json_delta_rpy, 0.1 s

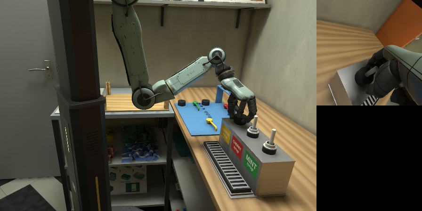R 433 -312 166, 1 -6 -100, 8 -100 6, 35, tips 8 29 147, 31 87 149, 8 81 148, -13 50 69. Base. Camera -308 -800 533, 52 77 -37, 83 -56 3

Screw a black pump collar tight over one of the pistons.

{"arm": {"grip": 0.19}}
